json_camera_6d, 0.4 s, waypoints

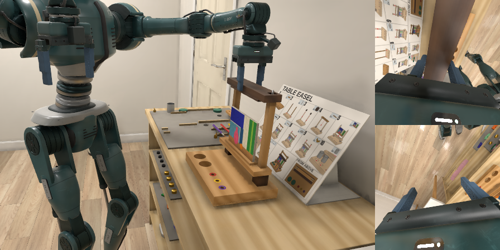R -280 -117 701, -4 94 33, 50 -27 82, 110. L 191 -119 905, -2 94 33, -97 6 -25, 51. Base. Camera 483, 4 -94 -33
{"right": {"position": [-0.280, -0.117, 0.701], "rotation": [-0.863, -0.195, 0.466, 0.504, -0.267, 0.821], "gripper": 0.110}, "left": {"position": [0.191, -0.119, 0.905], "rotation": [0.257, 0.328, -0.909, -0.966, 0.064, -0.250], "gripper": 0.051}, "base": [0.000, 0.000, 0.000]}

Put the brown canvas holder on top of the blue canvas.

{"right": {"position": [-0.281, -0.117, 0.701], "rotation": [-0.863, -0.195, 0.466, 0.504, -0.267, 0.821], "gripper": 0.110}, "left": {"position": [0.190, -0.114, 0.907], "rotation": [0.257, 0.327, -0.909, -0.966, 0.064, -0.249], "gripper": 0.042}, "base": [0.000, 0.000, 0.000]}
